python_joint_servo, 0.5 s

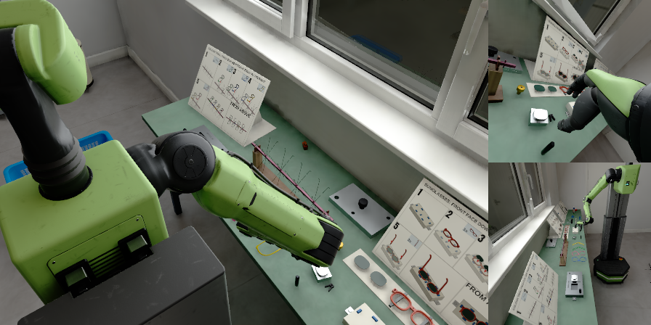R joints -37 37 97 -106 146, 50 -500 140, -25 -25 -93, -67 -65 36, 62, tips 15 8 125, 24 85 125, 6 86 125, -10 41 66. Torso joints 871. Base. Camera -399 11 1151, 60 -40 -69, -58 -82 -3
arm.servo_j([-0.647, 0.645, 1.687, -1.851, 2.543])
arm.gripper.move(0.062)
arm.move_thumb(0.015, 0.008, 0.125)
arm.move_index(0.024, 0.085, 0.125)
arm.move_middle(0.006, 0.086, 0.125)
arm.move_ring(-0.010, 0.041, 0.066)
torso.move(0.871)
base.move(0.000, 0.000, 0.000)

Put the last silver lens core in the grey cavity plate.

arm.servo_j([-0.777, 0.715, 1.635, -1.474, 2.476])
arm.gripper.move(0.063)
arm.move_index(0.024, 0.086, 0.125)
